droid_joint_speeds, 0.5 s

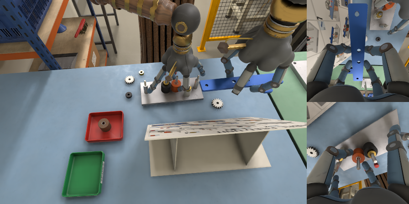R joints 53 39 -107 94 37 -82 -135, 544 -128 63, 0 0 -100, -99 -13 0, 46, tips 0 -33 179, 123 0 175, 1 33 179, -123 0 174. L joints 1 30 -30 80 15 -106 68, 699 25 210, 0 0 -100, -79 -61 0, 55, tips 0 38 179, 37 -1 178, 1 -37 178, -37 1 178. Torso joints 662. Base. Camera 961 -308 630, -52 9 -85, 22 97 -3

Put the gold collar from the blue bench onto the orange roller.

[0.19, 0.10, -0.02, 0.41, 0.07, -0.27, 0.07, 0.79, 0.000, 0.015, -0.002, 0.024, 0.000, -0.019, -0.001, -0.014, 0.000, -0.030, 0.000, -0.024, 0.00, 0.00, 0.00, 0.00, 0.00, 0.00, 0.00, 0.79, 0.000, 0.000, 0.000, 0.000, 0.000, 0.000, 0.000, 0.000, 0.000, 0.000, 0.000, 0.000, 0.000, 0.000, 0.000, 0.000]
